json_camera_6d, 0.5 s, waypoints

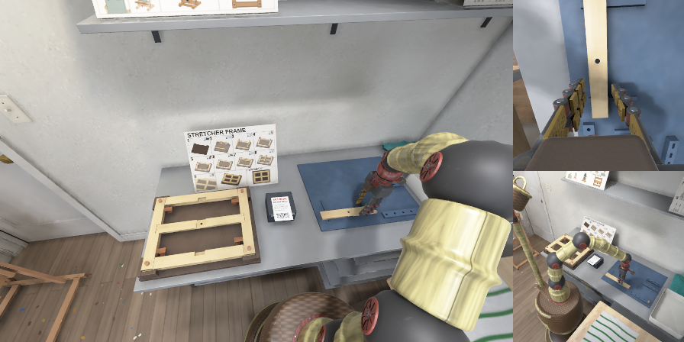R 459 150 851, -1 67 74, -13 -74 66, 46. Base. Camera 1609, 0 -66 -75
{"arm": {"position": [0.459, 0.150, 0.851], "rotation": [-0.992, 0.089, -0.093, -0.129, -0.736, 0.664], "gripper": 0.046}, "base": [0.000, 0.000, 0.000]}

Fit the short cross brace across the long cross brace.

{"arm": {"position": [0.458, 0.173, 0.876], "rotation": [-0.992, 0.101, -0.080, -0.129, -0.738, 0.663], "gripper": 0.046}, "base": [0.000, 0.000, 0.000]}
